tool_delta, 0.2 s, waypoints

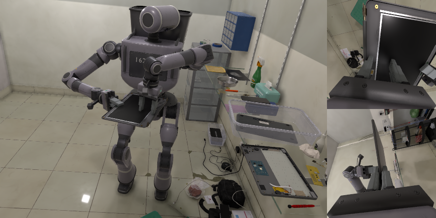R -155 534 1054, 69 -10 -72, 11 99 -4, 10. L -25 513 998, -5 100 6, -93 -7 37, 48. Camera 645, 4 45 89, 100 -9 0

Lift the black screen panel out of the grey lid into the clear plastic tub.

R499498500501500501490 L501501504500500500501
